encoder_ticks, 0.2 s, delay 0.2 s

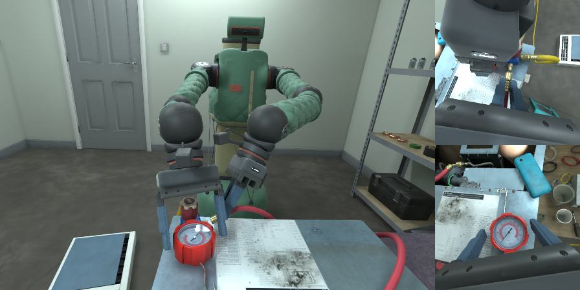R joints 76 10 -38 34 -135 70 -9, 1204 -204 37, 50 18 -85, 34 -94 0, 93. L joints 85 -1 -77 34 -94 60 -54, 1126 -149 34, 35 -43 -83, -94 -15 -32, 12. Torso joints 459. Camera 1543 -185 336, -94 3 -34, 2 100 4
2916,2162,1614,2431,513,2844,1948,93,3012,2036,1166,2440,982,2727,1437,12,459

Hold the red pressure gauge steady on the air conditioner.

2915,2162,1613,2433,510,2845,1956,53,3012,2033,1168,2434,985,2729,1425,0,459
